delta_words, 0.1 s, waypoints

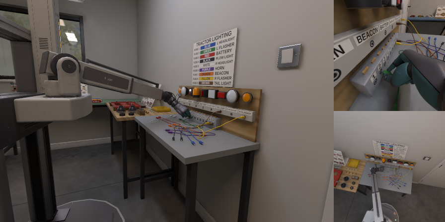R 179 254 1252, 58 78 25, 42 -1 -91, 0, tips 17 41 121, 16 62 122, 7 32 70, -8 29 64, -17 31 56. Base. Camera 1074, 0 17 99, 100 -2 0

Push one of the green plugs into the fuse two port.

R right 1 up 1 away 1 ccw 1t504525487i505474491m500500500r500500499l501500500 B500500500
